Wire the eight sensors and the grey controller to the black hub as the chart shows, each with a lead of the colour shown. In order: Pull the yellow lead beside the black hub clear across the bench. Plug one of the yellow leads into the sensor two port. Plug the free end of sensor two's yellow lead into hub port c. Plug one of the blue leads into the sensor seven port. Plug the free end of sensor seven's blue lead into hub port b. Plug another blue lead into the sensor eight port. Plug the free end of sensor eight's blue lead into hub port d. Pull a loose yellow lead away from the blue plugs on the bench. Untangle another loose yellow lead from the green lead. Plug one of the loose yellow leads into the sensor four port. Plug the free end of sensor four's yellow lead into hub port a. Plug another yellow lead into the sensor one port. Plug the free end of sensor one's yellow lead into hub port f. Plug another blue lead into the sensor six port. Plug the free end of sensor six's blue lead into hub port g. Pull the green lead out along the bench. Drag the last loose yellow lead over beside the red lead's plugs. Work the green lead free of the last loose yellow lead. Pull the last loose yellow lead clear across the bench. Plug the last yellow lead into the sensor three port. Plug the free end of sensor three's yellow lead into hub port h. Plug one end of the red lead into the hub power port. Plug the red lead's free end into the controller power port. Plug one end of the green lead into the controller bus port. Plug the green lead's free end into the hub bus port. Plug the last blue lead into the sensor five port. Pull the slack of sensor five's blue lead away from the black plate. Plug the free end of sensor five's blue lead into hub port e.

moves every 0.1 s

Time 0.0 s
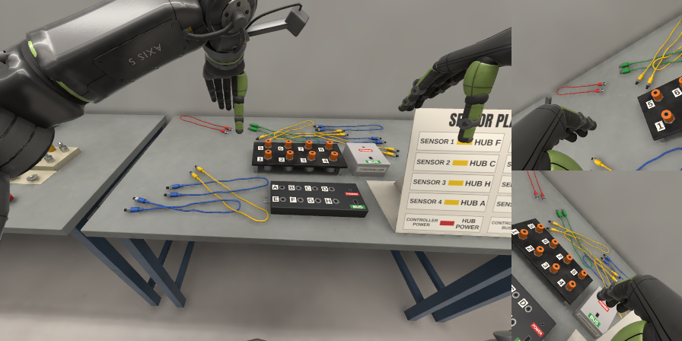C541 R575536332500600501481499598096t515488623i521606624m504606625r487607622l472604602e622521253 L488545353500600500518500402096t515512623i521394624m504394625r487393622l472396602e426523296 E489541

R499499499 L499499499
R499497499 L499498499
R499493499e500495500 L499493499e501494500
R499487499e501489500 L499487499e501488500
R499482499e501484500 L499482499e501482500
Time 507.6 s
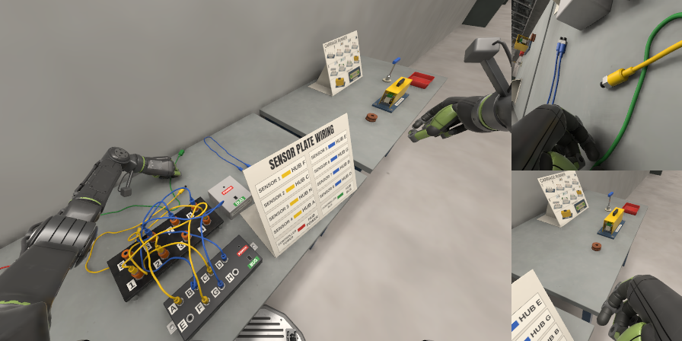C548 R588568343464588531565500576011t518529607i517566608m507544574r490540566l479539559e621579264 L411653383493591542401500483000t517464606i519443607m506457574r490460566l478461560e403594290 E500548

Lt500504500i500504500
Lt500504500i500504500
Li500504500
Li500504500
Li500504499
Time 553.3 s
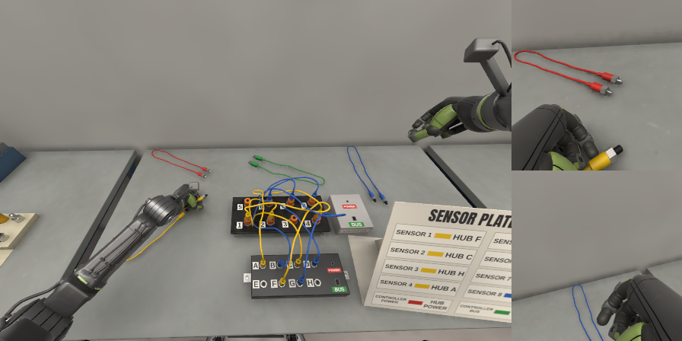C548 R588568344464588531565500576011t518529607i517566608m507544574r490540566l479539559e621579265 L446654354542588521546500411005t518468606i518440608m506457574r490460566l479461559e397613256 E500548

Li500500501
L500501499t500499499i500501499
Lt500497498i500503498m500500497r500500497l500500498
Lt501495498i501505497
Lt501496498m500500497r500500497l501500497
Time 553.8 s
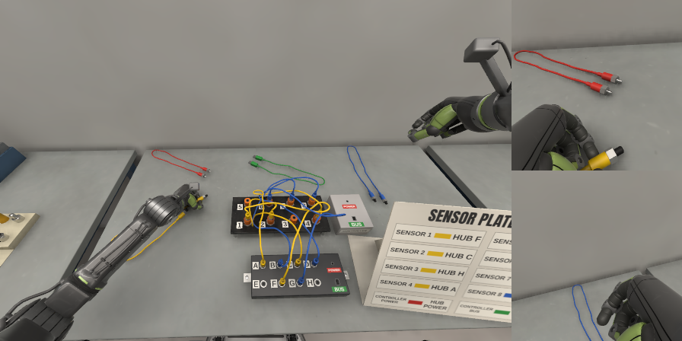C548 R588568344464588530565500576011t518529607i517566608m507544574r490540566l479539559e621579265 L447654354542588521546500411002t518467605i518442607m506457571r490460563l479461558e397613256 E500548

Lt501495498i501506498m500500497r500500497
Lm500500497r500500497l501499498
Lm500500497r500500497l500500498
Lm500500497r500500497l500500498
hold
Lm500500497r500499497l500499498
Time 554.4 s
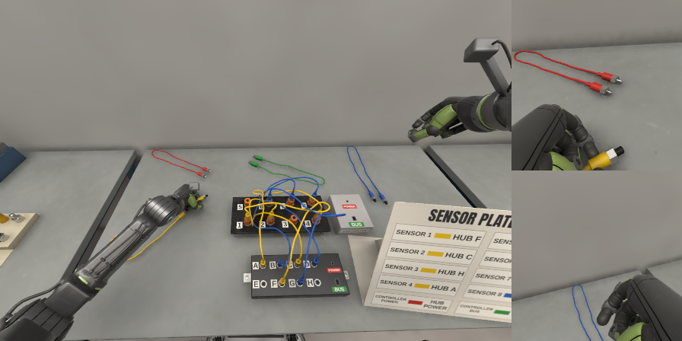C548 R588568344464588531565500576011t518529607i517566608m507544574r490540566l479539559e621579265 L447654354542588521546500411002t518466605i518442607m507457566r490460559l479460554e397613256 E500548

L499491499t501491496i502510495m500499498r500499499
L499477499t501487493i503514492m500499498r499499499
L501461500501501501500t501489494i502512493r499499499l500499499
L504451499502502502500t501494497i502507496m500499498
L509447497503504504500t501495498i501507497r500499499l500499499
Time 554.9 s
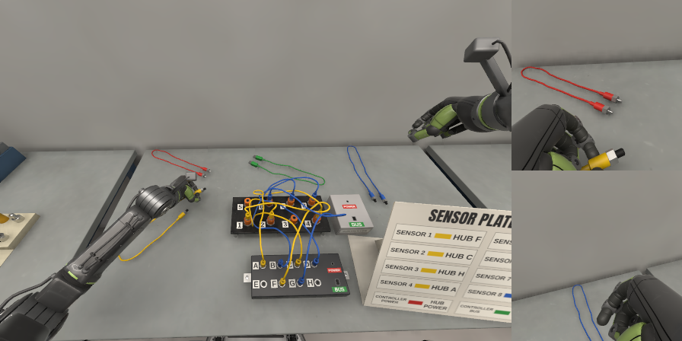C548 R588568344464588531565500576011t518529607i517566608m507544574r490540566l479539559e621579265 L447639354541589522545502411001t517465605i518442607m507455563r490459557l478459552e394610258 E500548

L516449495505508507500t501493497i501508496r500499499e495488519
L521453494507511510500t501492496i502510495
L523458494508512511500t501490495i502511493r500499499
L523462494508512512500t501492496i502510494l500500499
L523463494508512512500t501496498i501506497
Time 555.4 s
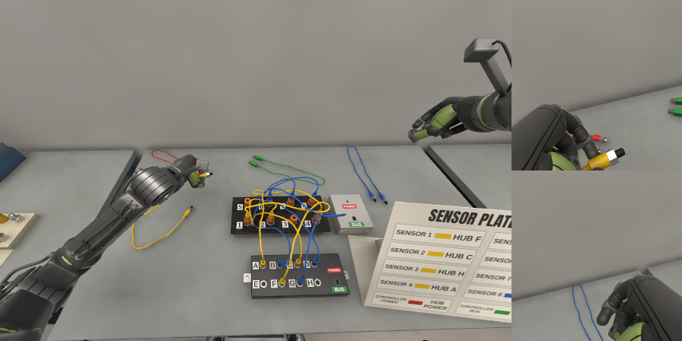C548 R588568344464588530565500576011t518529607i517566608m507544574r490540566l479539559e621579265 L458615351528592527525520405002t517465605i518442607m507455562r490457556l478458551e394605269 E500548

L524465493508512511500
L524469493508512511500
L523474493508512511500
L523480493508512511500
L523486493508512511500e507492516
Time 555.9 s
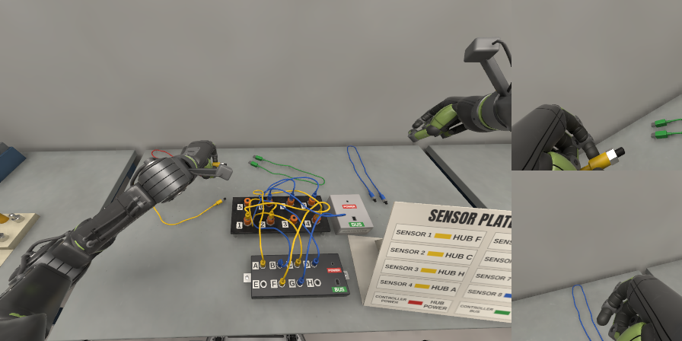C548 R588568344464588531565500576011t518529607i517566608m507544574r490540566l479539559e621579265 L470600348515592537497537407002t518466606i518442608m507455562r490457556l478458550e400602281 E500548

L522491492508512512500
L522495492508513512500
L523498493508513511500
L523500493509512511500
L522500492509512511500
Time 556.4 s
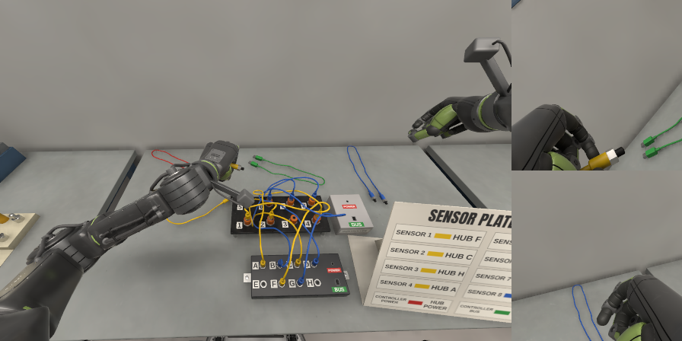C548 R588568343464588531565500576011t518529607i517566608m507544574r490540566l479539559e621579264 L483597345504587549467547418002t518466606i518442608m507455562r490457556l478458550e404600287 E500548

L522500492508512511500
L522500493508512511500
L522500493508512511500
L522500492508512511500
L522500492508512511500e509493511
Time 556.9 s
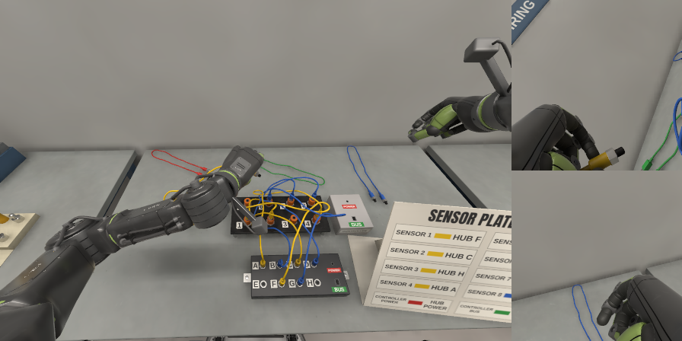C548 R588568343464588530565500576011t518529607i517566608m507544574r490540566l479539559e621579265 L496598342498579562440548436002t518466606i518442608m507455562r490457556l478458550e410599291 E500548

L521500493508512511500
L521500493508512511500
L521500492508512511500
L521500492508512511500
L522500493508512511500
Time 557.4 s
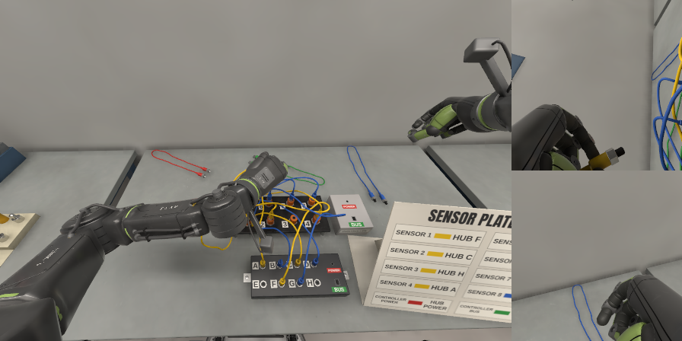C548 R588568343464588531565500576011t518529607i517566608m507544574r490540566l479539559e621579264 L508598338498568574418541460002t518466606i518442608m507455562r490457556l478458550e415596297 E500548

L521500493508512512500
L521500493508512512500
L521500493508512511500e511487513
L521500493508513511500
L520500492508513511500
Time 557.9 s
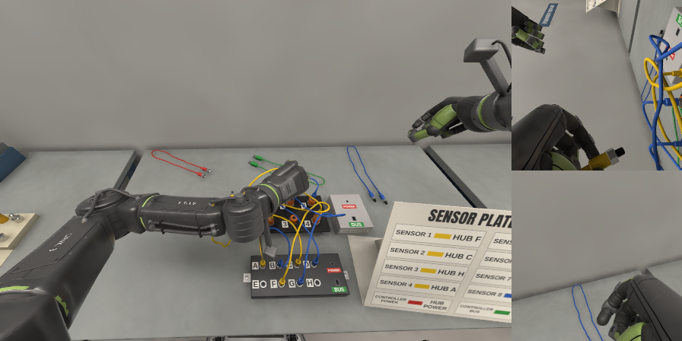C548 R588568343464588531565500576011t518529607i517566608m507544574r490540566l479539559e621579265 L520598336502555584404525486002t518466606i518442608m507455562r490457556l478458550e422590303 E500548

L520500493508512511500
L521500493508512511500
L521500493508512512500
L518499494507510510500
L513499495505508507500
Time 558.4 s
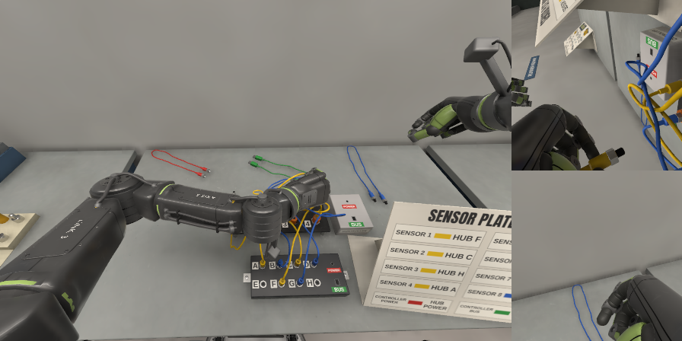C548 R588568343464588530565500576011t518529607i517566608m507544574r490540566l479539559e621579265 L532598333510543590401504509002t518466606i518442608m507455562r490457556l478458550e429583309 E500548

L507499497503505504500
hold
hold
L498499499500500500500
hold
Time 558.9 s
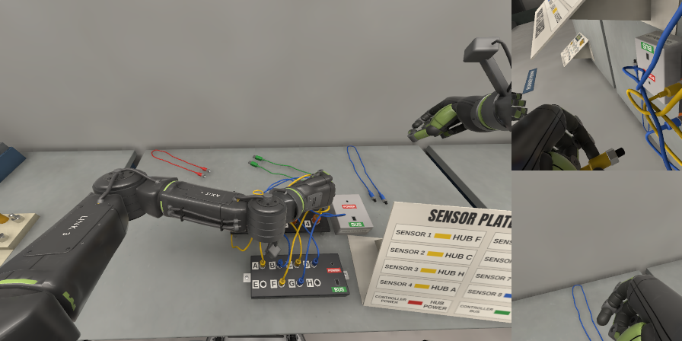C548 R588568343464588531565500576011t518529607i517566608m507544574r490540566l479539559e621579265 L534598332512541590401500514002t518466606i518442608m507455562r490457556l478458550e431581309 E500548

B500500503
B499499510
B498499513
Li501507496 B499500508
Lt500494497
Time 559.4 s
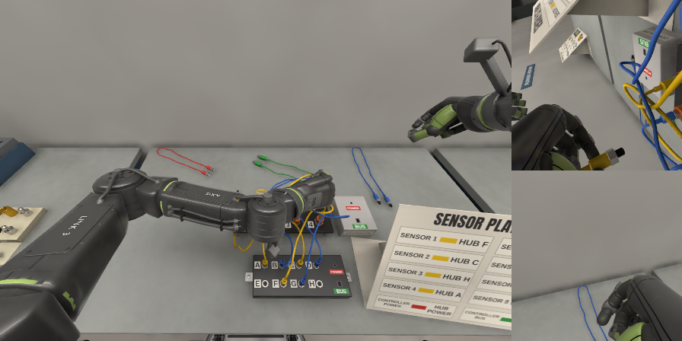C548 R588568343464588531565500576011t518529607i517566608m507544574r490540566l479539559e621579265 L534598332512541591401500514002t518466606i518442608m507455562r490457556l478458550e431581310 E500548

hold
hold
hold
hold
hold
L499510498
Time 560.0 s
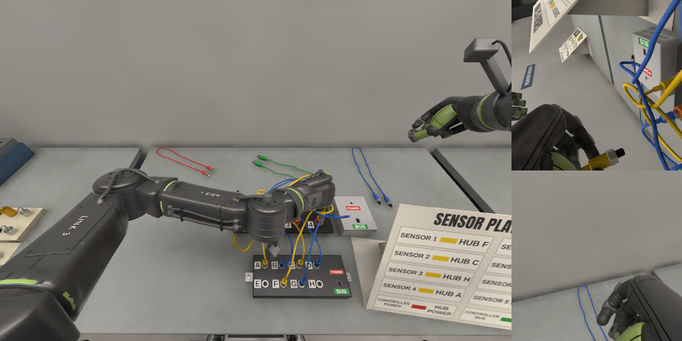C548 R588568343464588531565500576011t518529607i517566608m507544574r490540566l479539559e621579265 L534598332513541591401500514002t517466606i518442608m507455562r490457556l478458550e431581309 E500548

L499521498
L498530498
L499534498
L499530498
L499521498
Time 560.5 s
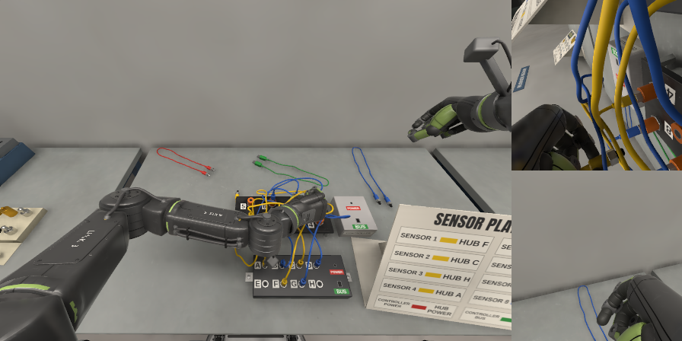C548 R588568343464588530565500576011t518529607i517566608m507544574r490540566l479539559e621579265 L534615332512541590401500514002t517466606i518442608m507455562r490457556l478458550e430591304 E500548

L499510499
L499503499
hold
hold
L498503498
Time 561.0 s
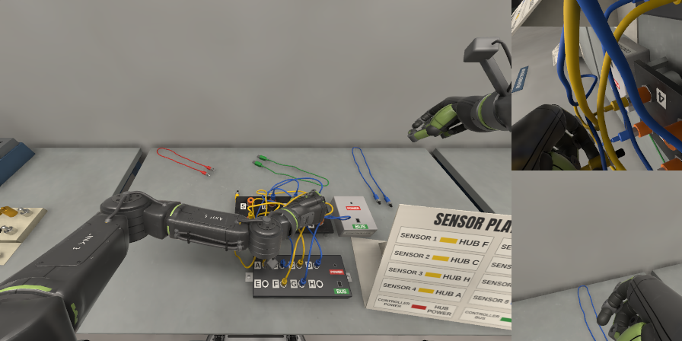C548 R588568343464588531565500576011t518529607i517566608m507544574r490540566l479539559e621579265 L534617332512541591401500514002t517466606i518442608m507455562r490457556l478458550e429593303 E500548

L498507498
L497510497e499503498
L497511497
L496511496
L494511494
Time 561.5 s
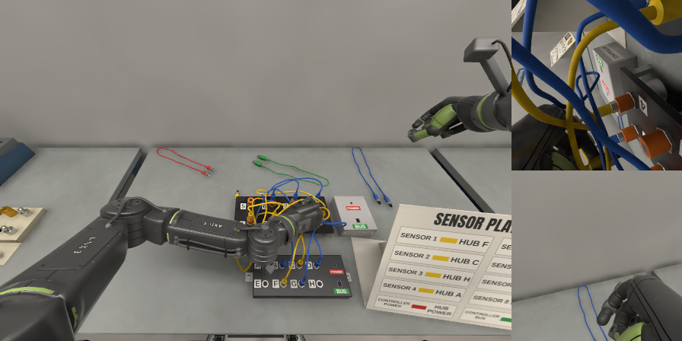C548 R588568343464588530565500576011t518529607i517566608m507544574r490540566l479539559e621579265 L533623330512541591401500513002t517466606i518442608m507455562r490457556l478458550e428595301 E500548

L492508492
L491505491
L493503493
L496501496
hold
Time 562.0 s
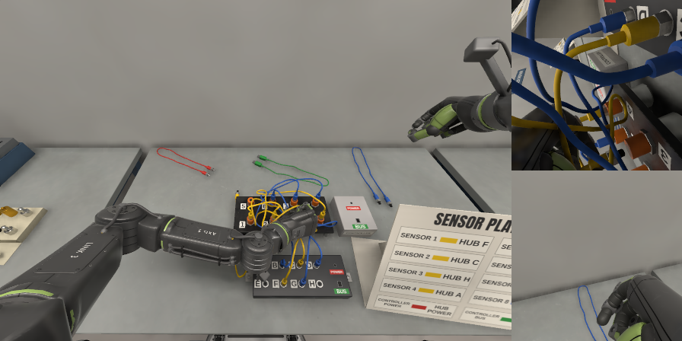C548 R588568343464588531565500576011t518529607i517566608m507544574r490540566l479539559e621579265 L530625328512541590401500514002t517466606i518442608m507455562r490457556l478458550e425598299 E500548

L499499498
hold
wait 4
L498499498
hold
hold
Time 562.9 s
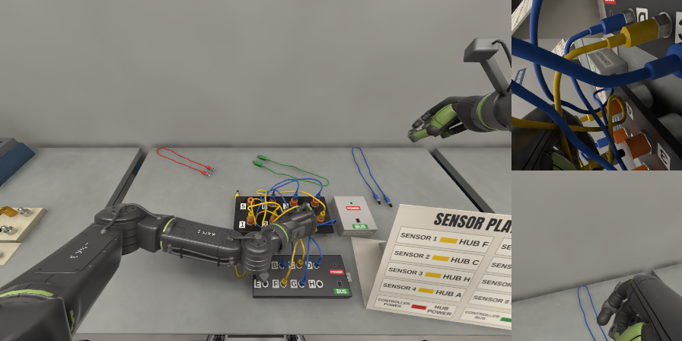C548 R588568343464588531565500576011t518529607i517566608m507544574r490540566l479539559e621579265 L530626327512541590401500514002t517466606i518442608m507455562r490457556l478458550e425598299 E500548

hold
L500500499
L500501500
L500502499
L500503499
L499504498
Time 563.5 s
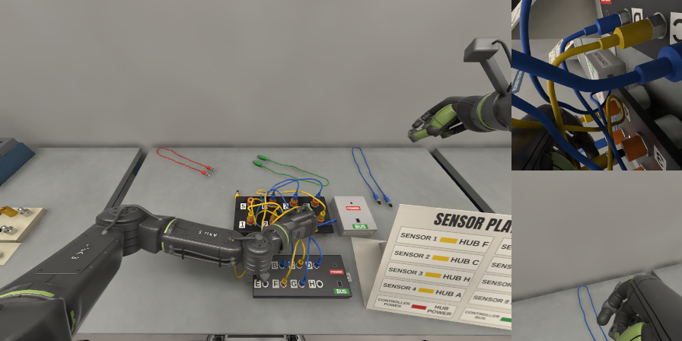C548 R588568343464588531565500576011t518529607i517566608m507544574r490540566l479539559e621579265 L530627328512541591401500513002t517466606i518442608m507455562r490457556l478458550e425599298 E500548

L499504498
Lt502493497i502508496
Lt502491496i502510495
Lt502490495i502511494
Lt502488494i502513493
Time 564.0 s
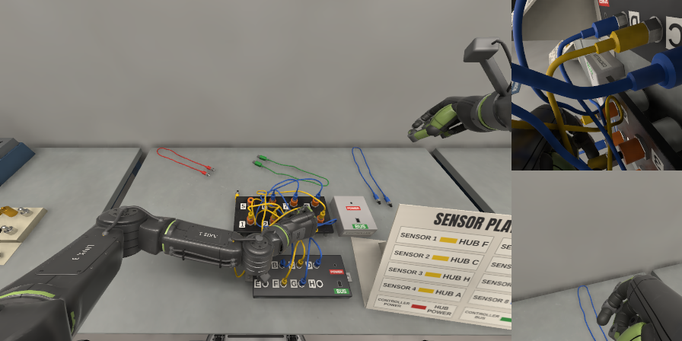C548 R588568344464588531565500576011t518529607i517566608m507544574r490540566l479539559e621579265 L530628327513541590401500514002t516465605i518442608m507455562r490457556l478458550e426599298 E500548

Lt503485492i503516491m500500501
L496501499t504479488i504521486l501500501
L494502499500500500500t504479487i503522484
L494502499t505478487i504523484
L496503500
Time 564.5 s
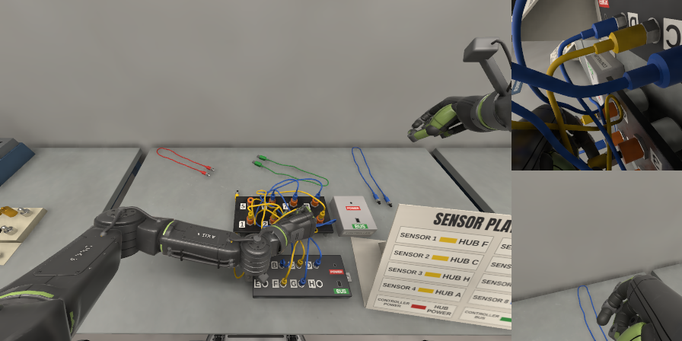C548 R588568344464588531565500576011t518529607i517566608m507544574r490540566l479539559e621579265 L530628327513541590401501514001t516464605i518442608m507455563r490457556l478458551e424599298 E500548

L496506500
L497509499
L497511500
L496512500
L496513500
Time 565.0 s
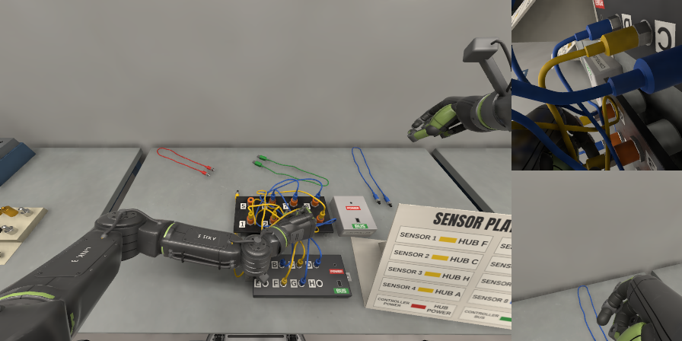C548 R588568344464588531565500576011t518529607i517566608m507544574r490540566l479539559e621579265 L530629328514540591401501514000t515464605i518442609m507455563r490457556l478458551e425600297 E500548

L496513500
hold
hold
L495505499t506479487l499500500
L495502499t505485492i504517489m500501502r500501502l500501501
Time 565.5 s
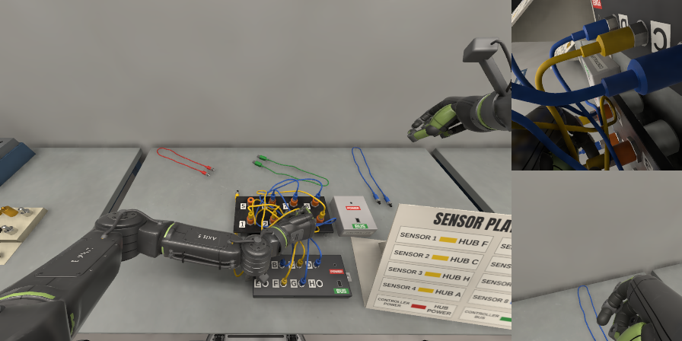C548 R588568344464588530565500576011t518529607i517566608m507544574r490540566l479539559e621579265 L530630328513541590401501514000t515463605i518441609m507455563r490457556l478458551e425601297 E500548

L496502499t503497498i501504496m500500506r500502507l501503503
Lt502507501i499495499m500502508r500502506l501502507
Lt502508501i499493499m500501508
Lt502509502i499494500r500500502l500500504
L498499499r500500502
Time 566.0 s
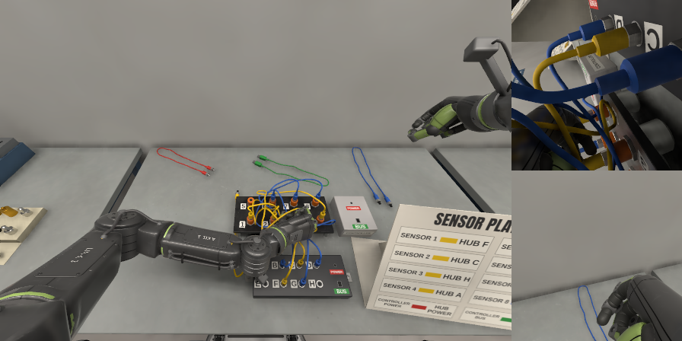C548 R588568343464588531565500576011t518529607i517566608m507544574r490540566l479539559e621578265 L529631327513541590401500514011t517472606i517434608m507457573r490459563l478461558e424601296 E500548

Lt501504501i500499500m500500501r500500502
Li500501500r500500502l501500501
L499498498r500500502
L498494495t501500500
L498489491e501495504
L498483490
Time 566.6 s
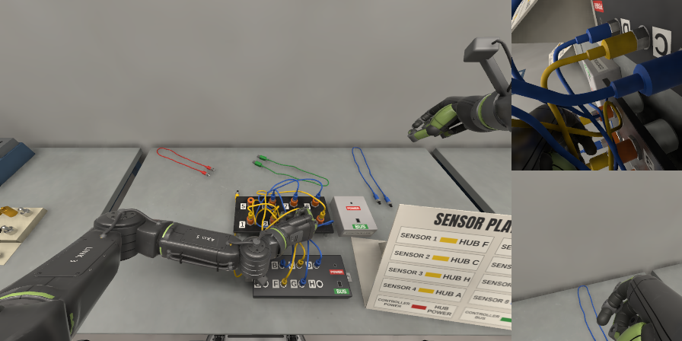C548 R588568343464588530565500576011t518529607i517566608m507544574r490540566l479539559e621579265 L529628326513541590401500514012t518473607i517434608m507457574r490460566l479461560e424600297 E500548

L498478491t500499500
L498476493
L498475494t499499500
L499474496
L499475497
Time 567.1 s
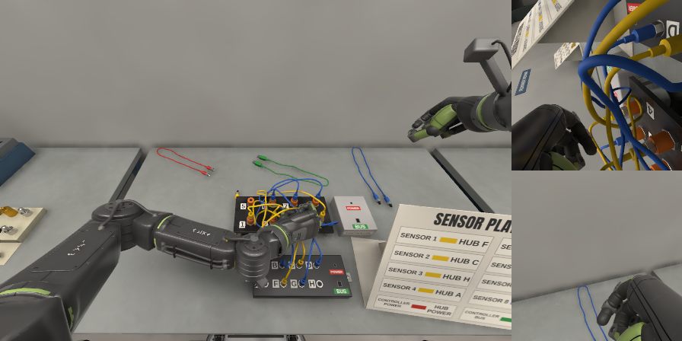C548 R588568343464588531565500576011t518529607i517566608m507544574r490540566l479539559e621579265 L529616322513541590401500514011t518472607i517435608m507457574r490460566l479461560e425596300 E500548

L499475497t499499500
L499475497t499499499e506487510
L499475497e506486510
L499475497e506487509
L499480497
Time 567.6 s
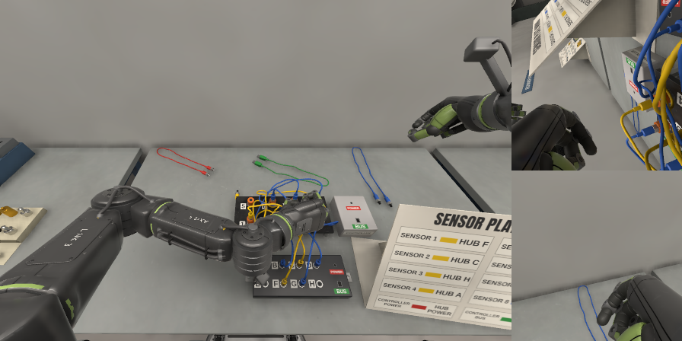C548 R588568343464588531565500576011t518529607i517566608m507544574r490540566l479539559e621578265 L528603321513541590401500514010t517471606i517435608m507457574r490460566l479461560e427589305 E500548

L499486498
L499492499
hold
hold
L493496504495499500500t500502501i500498500
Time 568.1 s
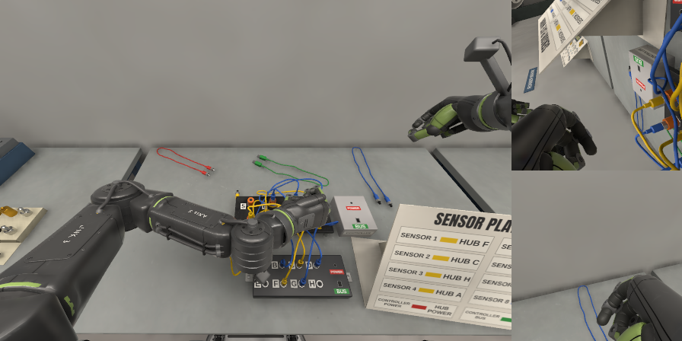C548 R588568343464588530565500576011t518529607i517566608m507544574r490540566l479539559e621578265 L528599321513541590401500514010t517471606i517435608m507457574r490460566l479461560e428587306 E500548

L487494509490499501500
L482492514486499501500t500502500i500499500
L479491516484499501500
L478492517483499501500
L478495517482499501500
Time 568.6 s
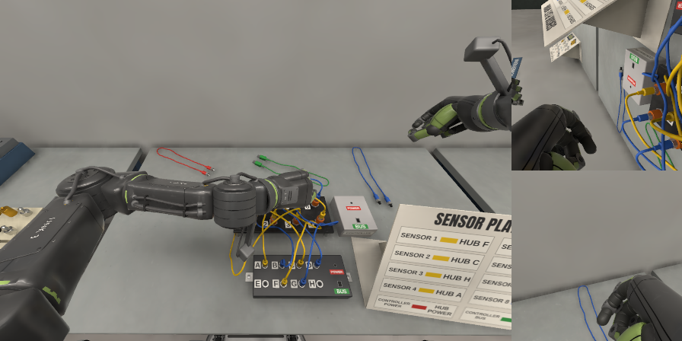C548 R588568343464588531565500576011t518529607i517566608m507544574r490540566l479539559e621578265 L519597328510563577401501512013t517473606i517433608m507457574r490460566l479461560e417577308 E500548

L478500517482498502500
L478503517482498502500
L478506517482499501500
L478509517482499501500
L478510518483499501500
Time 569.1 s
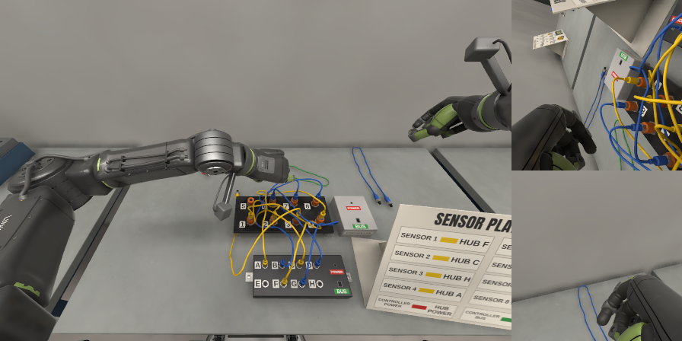C548 R588568343464588531565500576011t518529607i517566608m507544574r490540566l479539559e621578265 L508600337506585552400502509013t517473606i517433608m507457574r490460566l479461560e407569306 E500548

L478510518483498501500
L478510517482498501500
L478511517482499501500
L478513518482499501500
L478516517483499501500
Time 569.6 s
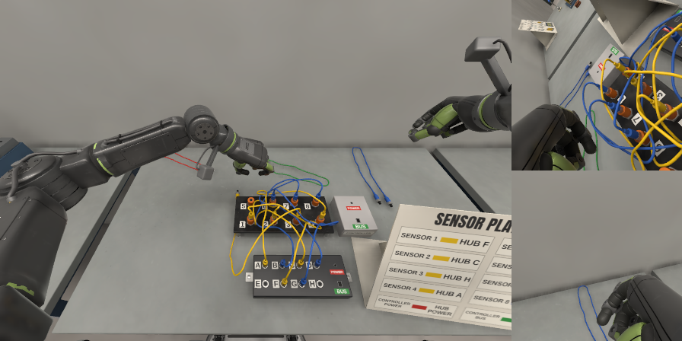C548 R588568343464588531565500576011t518529607i517566608m507544574r490540566l479539559e621578264 L496607346503598521400502506013t517473606i517433608m507457574r490460566l479461560e405568305 E500548

L478520517483499502500
L478523517482498502500
L479527517482498501500
L479532517483499501500e523508508
L480539514485499502500
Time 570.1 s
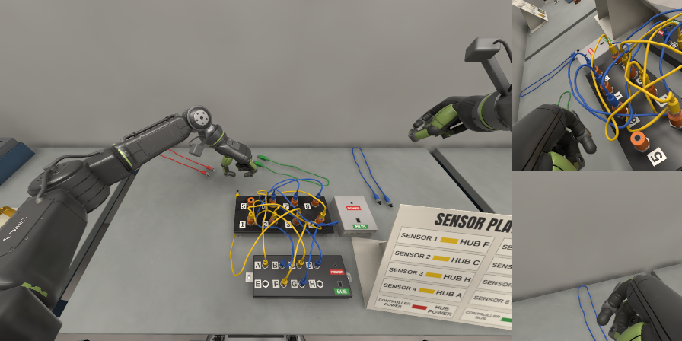C548 R588568343464588530565500576011t518529607i517566608m507544574r490540566l479539559e621578264 L485622355501599487400501503013t517473606i517433608m507457574r490460566l479461560e413573307 E500548

L483541511489499502500
L490537504494499501500
L496526499
L498513497
L499503498
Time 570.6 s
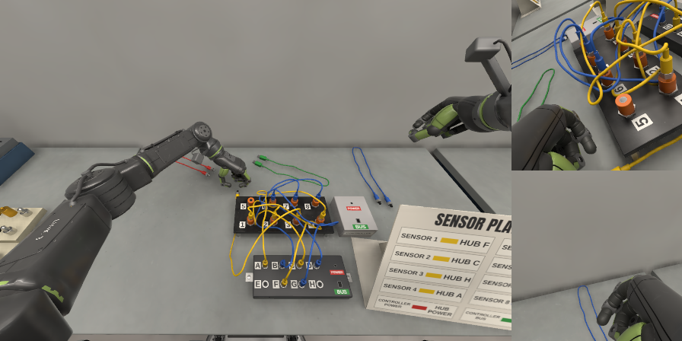C548 R588568343464588530565500576011t518529607i517566608m507544574r490540566l479539559e621578264 L480638357500597476400500502013t517473606i517433608m507457574r490460566l479461560e421580307 E500548

L499500499500500500500
hold
hold
L500513499500498500500
L501527498500496500500
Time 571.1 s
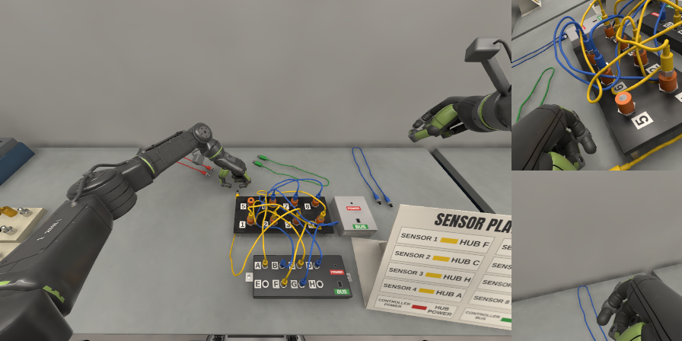C548 R588568343464588531565500576011t518529607i517566608m507544574r490540566l479539559e621578264 L480641357500597476400500501013t517473606i517433608m507457574r490460566l479461560e422581307 E500548

L501526497500497500500
L500516497501498500500
L499507498
hold
hold
L499499499
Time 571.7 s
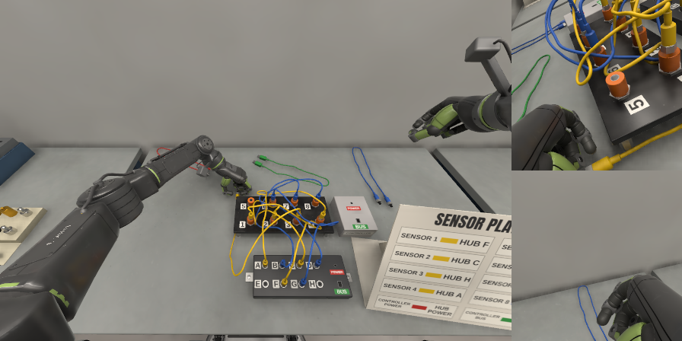C548 R588568343464588531565500576011t518529607i517566608m507544574r490540566l479539559e621578264 L481650357501597476400500497013t517473606i517433608m507457574r490460566l479461560e424585306 E500548

L500501499
L500503499
L500504499
L499505499
L499505498
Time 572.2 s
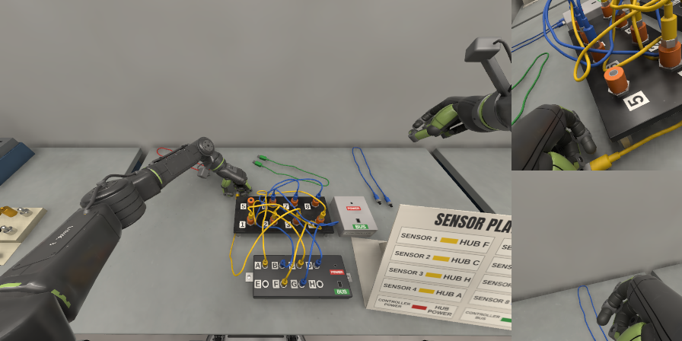C548 R588568343464588530565500576011t518529607i517566608m507544574r490540566l479539559e621578264 L481652357501597476400500497013t517473606i517433608m507457574r490460566l479461560e425586306 E500548

L500504498
L500504499
L499504499
L499505498
L499499499
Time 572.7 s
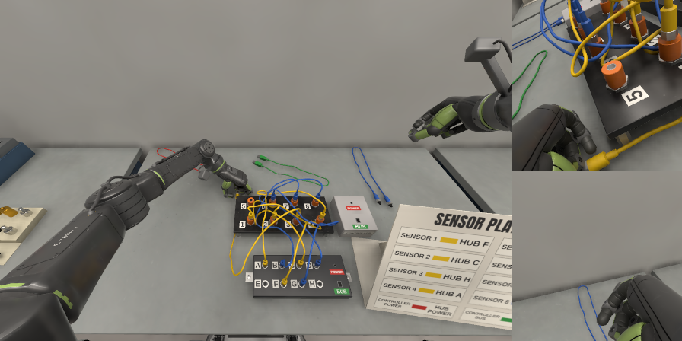C548 R588568343464588531565500576011t518529607i517566608m507544574r490540566l479539559e621578264 L481654357501597476400500497013t517473606i517433607m507457573r490460566l479461560e427587306 E500548

L498498498
Lm499500502
Lm499500501
L499499499
hold
